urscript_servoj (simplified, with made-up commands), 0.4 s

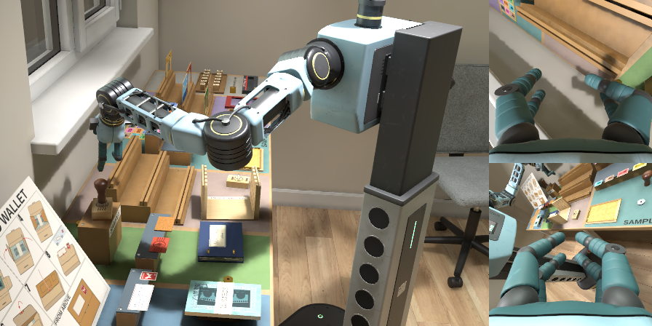R joints -22 49 40 114 123 -101 66, 323 -305 282, 6 89 -45, 67 -37 -64, 14, tips 18 -15 131, 19 15 131, -19 15 131, -19 -15 131. L joints -22 67 28 99 87 -64 -35, 481 479 190, 54 -24 -80, -69 42 -59, 59, tips 19 26 116, 19 -49 132, -19 -49 132, -19 57 131. Torso joints 711. Base. Camera -633 1294 795, 57 -70 -42, -76 -65 6
right: servoj([-0.3918, 0.8498, 0.6965, 1.9970, 2.1472, -1.7635, 1.1547])
right: rq_move(224)
right: set_thumb([0.018, -0.015, 0.131])
right: set_index([0.019, 0.015, 0.131])
right: set_middle([-0.019, 0.015, 0.131])
right: set_ring([-0.019, -0.015, 0.131])
left: servoj([-0.3924, 1.1775, 0.4815, 1.7241, 1.5120, -1.1095, -0.6149])
left: rq_move(120)
left: set_thumb([0.019, 0.026, 0.116])
left: set_index([0.019, -0.049, 0.132])
left: set_middle([-0.019, -0.049, 0.132])
left: set_ring([-0.019, 0.057, 0.131])
set_torso([0.711])
set_base([0.000, 0.000, 0.0000])

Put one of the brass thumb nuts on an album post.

right: servoj([-0.3923, 0.8493, 0.6975, 1.9976, 2.1474, -1.7640, 1.1549])
right: set_thumb([0.018, -0.016, 0.130])
left: servoj([-0.3841, 1.2812, 0.3716, 1.7103, 1.4141, -1.0754, -0.6291])
left: rq_move(166)
left: set_thumb([0.019, 0.024, 0.109])
left: set_index([0.019, -0.028, 0.112])
left: set_middle([-0.019, -0.028, 0.112])
left: set_ring([-0.019, 0.037, 0.119])
set_base([0.000, 0.000, -0.0001])
